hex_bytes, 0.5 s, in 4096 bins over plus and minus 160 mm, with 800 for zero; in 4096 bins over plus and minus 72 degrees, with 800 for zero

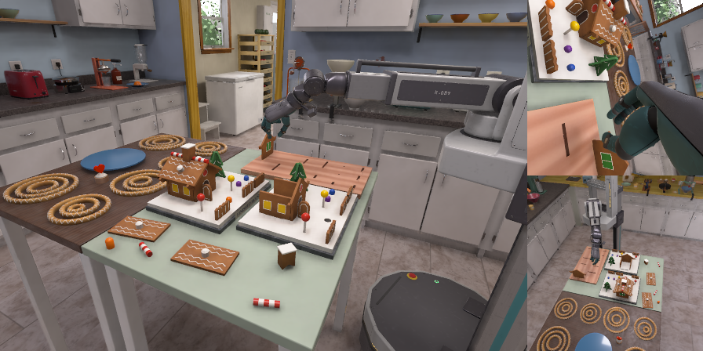R 44 308 1047, -5 90 44, -99 1 -13, 22, tips 15 29 122, 24 66 123, 7 66 123, -9 32 79, -18 32 70. Base. Camera 452, 1 41 91, 100 -1 0

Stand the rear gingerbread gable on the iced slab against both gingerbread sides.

31B84BAA6958759A6EC34800800800800800800800800800800800800800800800800800800
